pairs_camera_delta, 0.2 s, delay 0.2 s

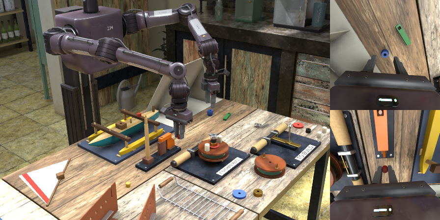R 62 108 1732, 3 91 42, -77 -25 59, 16. L 224 -34 2000, 2 91 42, 32 39 -86, 50. Base. Camera 1677, -3 -91 -42

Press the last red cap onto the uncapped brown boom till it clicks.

R: position x=-56 y=-76 z=+0 rotation rx=+0.1 ry=-6.3 rz=-2.9 grip=-16 | L: position x=+0 y=+0 z=+0
